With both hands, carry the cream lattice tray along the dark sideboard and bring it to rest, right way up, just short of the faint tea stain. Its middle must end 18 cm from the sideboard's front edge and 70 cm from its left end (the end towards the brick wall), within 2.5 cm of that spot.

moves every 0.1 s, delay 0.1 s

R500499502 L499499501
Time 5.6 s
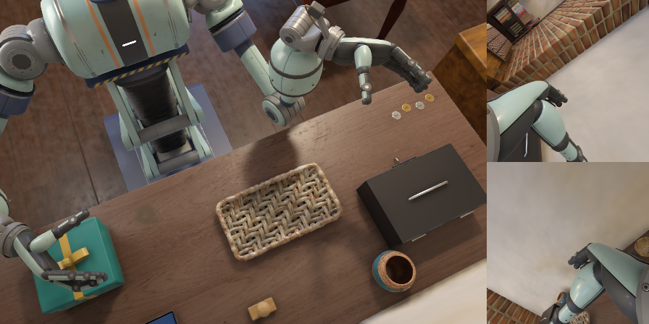C569 R435674282594495534534501406096t515488623i521606624m504606625r487607622e333725337 L572644347534500406406499466096t515512623i521394624m504394625r487393622e532726388

R499497502 L499497501
R499491501e508493496 L499491502e497495501
R499483501e508485496 L500482502e497487502
R499475502e508478495 L500475503e498480500
R499472503e508478493 L500472502e499477497
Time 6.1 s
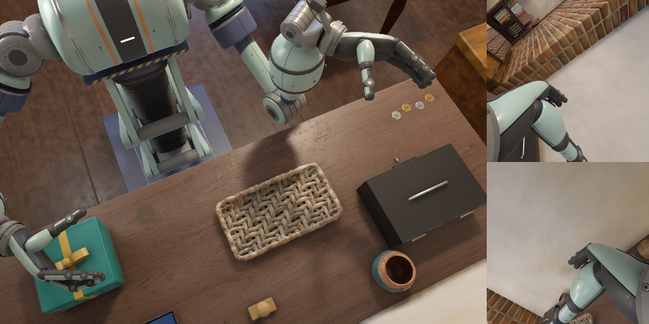C569 R435669282594495534534501406096t515488623i521606624m504606625r487607622e333722336 L572638346534500406406499466096t515512623i521394624m504394625r487393622e532722388

R499475501e508479494 L499475501e498480498
R499479501e508481495 L499478501e497483501
R499479501e508481496 L499479502e497484501
R499478502e508481495 L500478503e497483501
R499480502e508482496 L500480502e496485502
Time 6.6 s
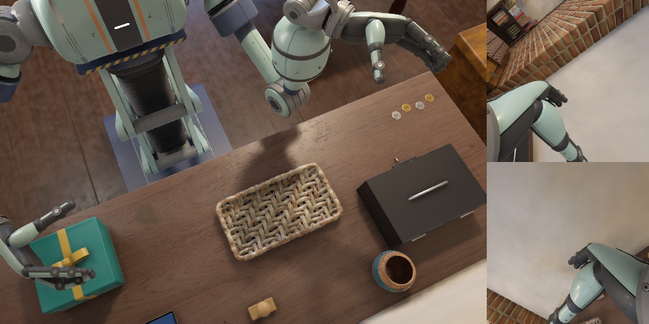C569 R435656282594495534534501406096t515488623i521606624m504606625r487607622e333709336 L572626347534500406406499466096t515512623i521394624m504394625r487393622e532709387

R499487501e508486498 L499486501e495490504
R499494501 L499493501
hold
hold
hold
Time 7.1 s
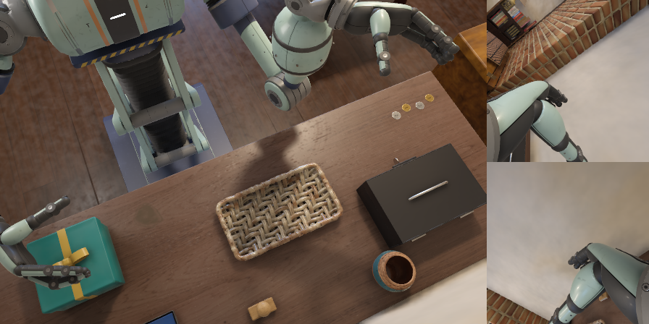C569 R435652282594495534534501406096t515488623i521606624m504606625r487607622e332703337 L572621347534500406406499466096t515512623i521394624m504394625r487393622e532704388

hold
R505504504501502501500t500502501i500498501m500498500r500498500 L497508500501501502500t500498501i500502501m500502500r500502500
R513509506503505503500t500505501i500495501m500494500r500495500 L495518497503502503500t500495501i500505501m500506500r500506500
R522516508506508506500t500508501i500492501m500491500r500491500 L493529493505502505500t500492501i500508501m500509500r500509500
R529520511508510507500t500510501i500490501m500490500r500490500e519505491 L492537491506503507500t500490501i500510501m500510500r500510500
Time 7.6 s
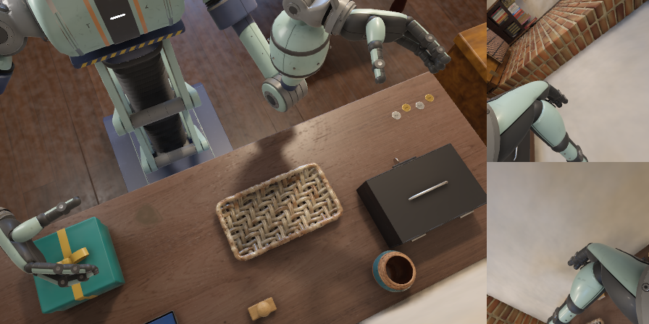C569 R439655283596497529529505405096t515491624i521602625m504603625r488603622e332703337 L571627345532504405405497468095t515509624i521398625m504398625r488397622e530706389

R533523512509511508500t500511500i500490500m500489500r500489500e532516490 L491542490507504509500t500489500i500510500m500511500r500510500e485523512
R534523512509512509500t500511500i500489500m500489500r500489500e542520490 L491544490508504509500t500489500i500510500m500511500r500511500e493521518
R533524512509513509500t500511500i500490500m500489500r500489500 L491544490509504509500t500489500i500510500m500511500r500511500e496519520
R532524511509514509500t500511500i500490500m500489500r500489500 L491543490508505510500t500489500i500510500m500511500r500511500e491517515
R530524511510514509500t500511500i500490500m500489500r500489500 L491542490508505510500t500489500i500511500m500511500r500511500e487516510
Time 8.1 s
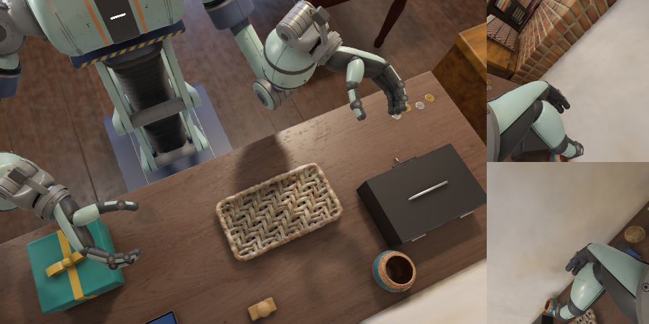C569 R457669288599509508506524403063t515508625i521586626m504586625r488586622e346709333 L566651339523522405405486474063t515492625i521414626m504414625r488414622e525717396

R529524510510513509500t500510500i500489500m500489500r500489500 L492541490509504509500t500490500i500511500m500511500r500511500e491513512
R527524510509513509500t500510500i500489500m500489500r500489500 L493539491509504509500t500490500i500511500m500511500r500511500e498510515
R526523509509513509500t500508500i500495500m500495500r500495500 L494537493508505509500t500492500i500505500m500505500r500505500e499508513
R524523509510513509500t500503500i500495500m500496500r500496500 L494537493508505510500t500497500i500505500m500504500r500504500e495508507
R523523509510513510500t500503500m500498500e530484483 L494535493508504510500t500497500e492506503
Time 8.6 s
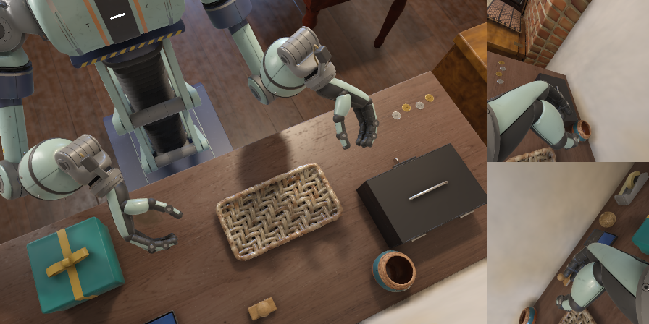C569 R472682292596525487478540411034t515522625i521572626m504571625r488572622e369715331 L562674333510539408406473479034t515478625i521428626m504429625r488428622e522724404

R521522508510513510500t500504499i500494499m500497499e520469474 L494534493509504509500t500496499i500505499m500503499e492505501
R518522506509513509500t500501500i500499500m500499500e521470478 L495532493508505509500t500499500i500501500m500501500e500502505
R517523507509513509500i500501500e528478486 L496532494508505509500e508500508
R517522507510512509500t500499500e531481490 L497530496508504509500t500501500i500498500e506499504
R516521506510512509500e531482493 L497528496508504509500e501499498
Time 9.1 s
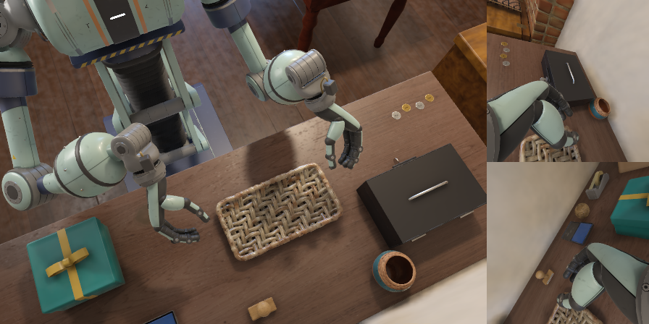C569 R483696295585544471450548428030t515524624i521569626m504569625r488570622e384705322 L559693329495553415410460481030t515476624i521431626m504431625r488430622e520727408

R513521505510512509500e529483495 L496527495508505509500
R511521504508511508500e525486497 L497525496507504508500
R509520504506508506500e519488498 L498523498506503506500
R507518504504504503500e509491498 L498521499
R505516503e502493497 L498517500501500501500
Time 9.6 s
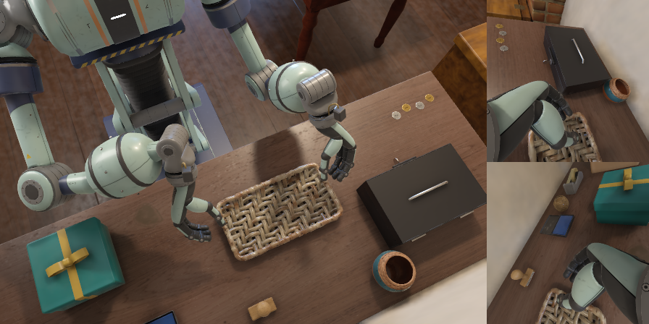C569 R489708296572560464432550446030t515524624i521570626m504569625r488570622e397697320 L557708327481562423415450481030t515476624i521430625m504431625r488430622e520728409

R502509501500500500500e500496498 L498509500
Re501498499
hold
hold
R499499502
hold
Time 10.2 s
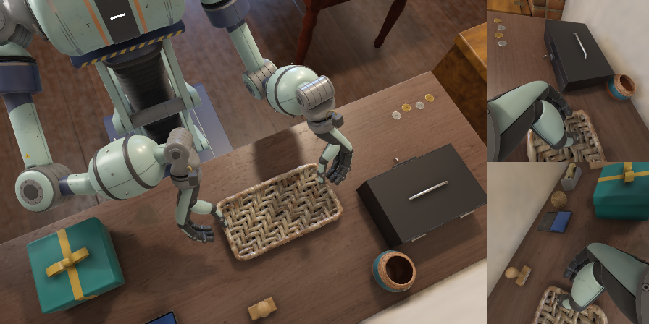C569 R490712297571560465432550447030t515524624i521570626m504569625r488570622e397695319 L557712326481562424416450481030t515476624i521430625m504431625r488430622e518730411

L499498502
L499498503
L499498502
hold
hold
hold
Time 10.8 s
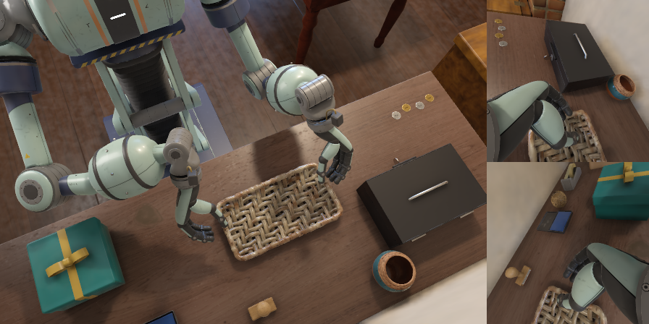C569 R490712297572560465432550447030t515524624i521570626m504569625r488570622e397695319 L557711327481562424416450481030t515476624i521430625m504431625r488430622e518730411

R504501501 L505501502
R508505502e507495499 L510505502
R510511502e506492498 L513511502
R509517502e504491497 L512516501
R505521502e502494498 L507519501
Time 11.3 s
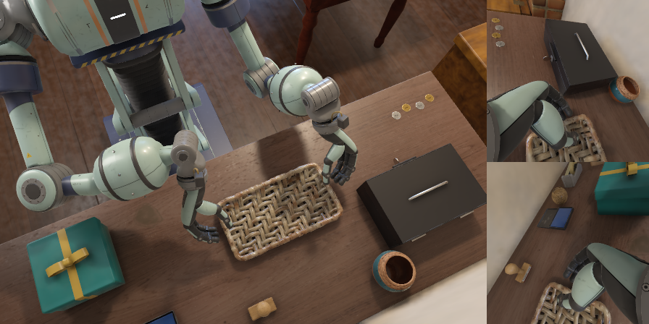C569 R494716297572560465432550447030t515524624i521570626m504569625r488570622e399693319 L561715327481562424416450481030t515476624i521430625m504431625r488430622e518730413

R501522501e500496498 L503521502
R500519501e500494497 L500518502
R499516501e501492497 L500516501
R499511501e501493497 L500511501
R499508501e502494498 L499507501
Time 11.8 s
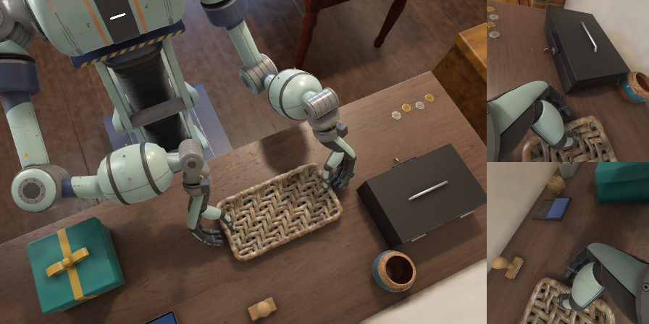C569 R495726297572560465432550447030t515524624i521570626m504569625r488570622e398690317 L563725327481562424416450481030t515476624i521430625m504431625r488430622e516733418

hold
L500500501
hold
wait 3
R499499502
hold
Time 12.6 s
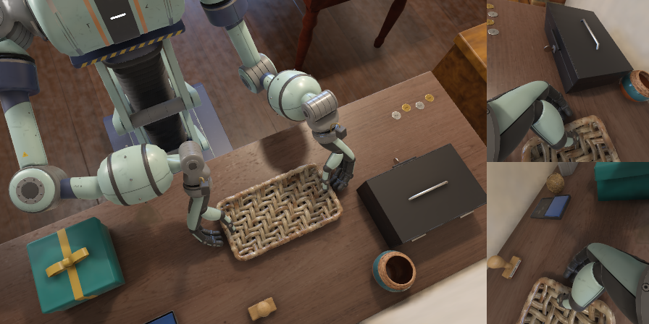C569 R495728297572560465432550447030t515524624i521570626m504569625r488570622e398688316 L563727327481562424416450481030t515476624i521430625m504431625r488430622e515734419

R499499502
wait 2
R501499502t500501500i500497500m500498500r500498500 L497500501t500499500i500501500m500502500r500502500
R503500503t500504500i500494500m500495500r500495500e507495500 L495501500t500496500i500504500m500505500r500505500
R504501504m500495500r500495500e508492499 L494501499m500505500r500505500
R504501503t500504500i500494500m500495500r500495500e508493500 L495500499t500496500i500504500m500505500r500505500
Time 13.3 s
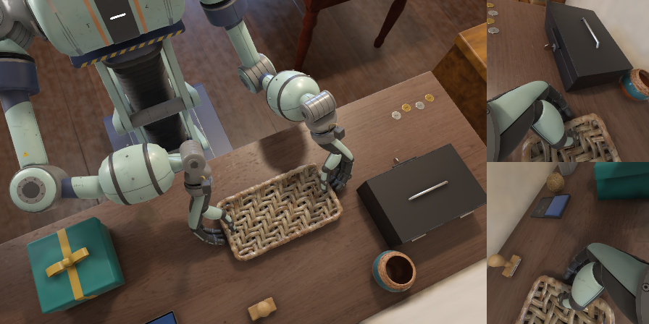C569 R495728298572560465432550447025t515526624i521566626m504566625r488567622e399687316 L562727326481562424416450480026t515474624i521433625m504434625r488433622e514734419

R504500503t500504500i500494500m500495500r500495500e507497501 L495500499t500496500i500505500m500505500r500505500
R504499503i500494500m500495500r500495500 L495500499m500501500r500505500
R504500504t500503500i500499499m500499499r500495500 L494500498t500497500i500502500m500501499r500505500e502498495
R505499505t500504500i500499499m500500499r500495500 L493499498t500497500i500500499r500505500e505497496
R505500504r500495500 L494500498t500496500i500501499r500505500e504497496
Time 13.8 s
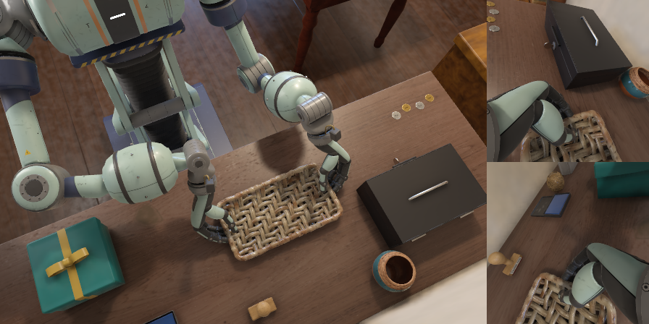C569 R497729298571560464431550447017t515531624i521564626m504563626r488559622e401685316 L560727326482562424415451480020t515469624i521434626m504433626r488440622e514734419

R504500503t500504500r500495500 Lm500503499r500505500e502498494
Rt500504500i499497499m500499500r500495500 Lt499496500i499501500m500502499r500501500
Rt500504500r500497500 Lt499496500r500500499
Rt499504500r500500499
Rt499504500i500498499r500500499 Lt500496500i500502500m500502499
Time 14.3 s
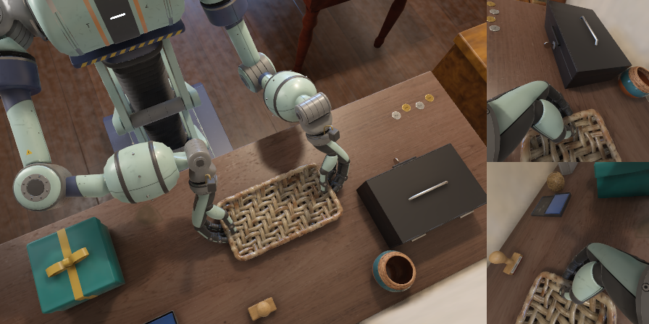C569 R497729299571561464431549447013t516537624i521565626m504565626r487555623e402685316 L559727326482562424415451480017t515463624i521431626m504432626r487442622e515734419

R503498503t500504500 L497498499t500496500e505496494
R503495503t500504500i500499500 L497495499e509494495
R502489503t500501500m500498499r500503500 L497489499t500496500m500502499e509493492
R502483503t500503498i499495499m500496498 L497484499t500499499i500505499r500498500e507493488
R501479503t501509496i499490498m500493498e504485496 L497480500t501494497i499509498m500505498e507492485
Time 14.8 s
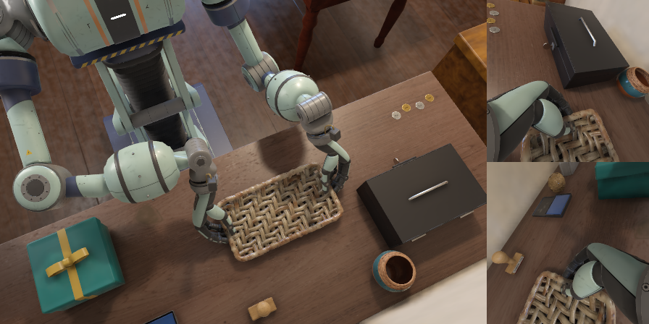C569 R498726299571561464431549447011t515542624i521568626m504567627r487558622e402684316 L559725325482562424416450480013t515458624i521429626m504430626r487441622e517733420

R501477503t502516493i499486496m501491497e505479495 L497477501t502488495i499513497m501507498e508491484
R502480503t502514494m501491497e505484497 L497480501t502485493i499515496m501509497
R502485504t501511495m501490496r501499499e504491499 L497485500r501501499
R502491504t500509496i500487496r501498499 L497491499i500514496
Lt500491496
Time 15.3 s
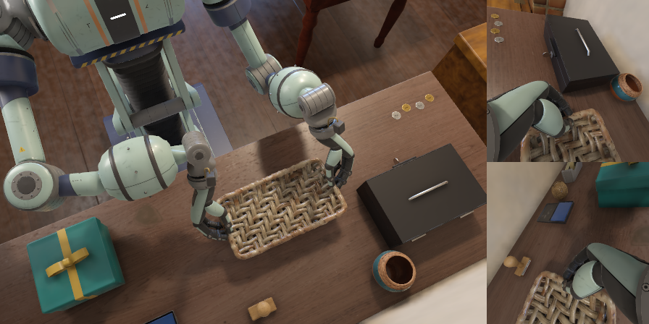C569 R498718299571561464431549447003t517549621i521566626m504566627r488559622e403676314 L559717325482562424416450480005t516452621i521431626m504431626r488439622e520730416

Rt499507497r500497499 Lr500502499
Rm501489496 Li499514496
R501497503t498507497 L496497500
R496496503r500498499 L491497500r500501500
R490495503i499490497 L485496500
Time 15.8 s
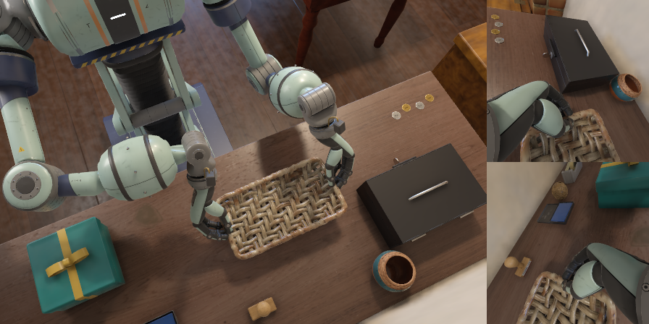C569 R497718298571561464431549447002t517548621i522564625m504566626r487558622e403676314 L559717325482562424416450480005t516452621i522431626m504432626r488440621e520730415

R481495503t498508496r500499499 L476495499
R474495502 L469495498
R468496500r501498499 L463496496e491502491
R466498498 L460499494e498500496
R471506497 L466506494e496502499
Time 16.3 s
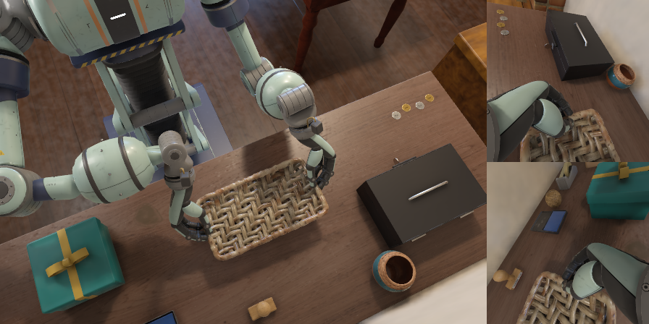C569 R484717297571561464431550447002t517548621i522564625m504566627r488558621e391675311 L546716324482562424416450480005t516452621i522431626m504432626r488440621e516732414

R480514498 L475514496e491504501
R490518500 L484518497e490505503
R497517502 L492517499e493504504
R501514503t497507497m501489495 L496514500e496503503
R501510503 L496511500e497502501
